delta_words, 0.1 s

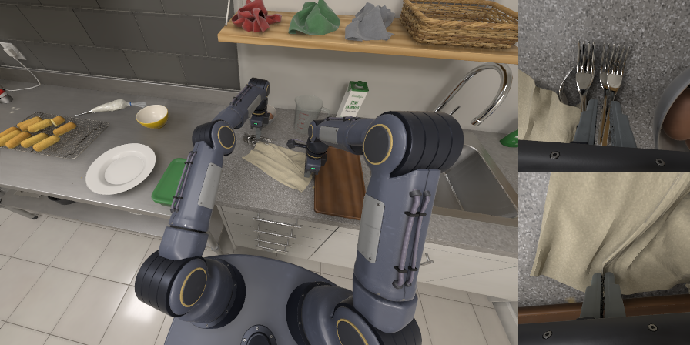R 195 613 443, 0 100 0, 19 0 98, 2. L -1 601 660, 0 100 0, 19 0 98, 14. Base. Head 11 54. Camera 635, 0 81 59, 100 0 0

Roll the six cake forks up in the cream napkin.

R right 0 close 2 L up 17 tipaway 0 B500500500
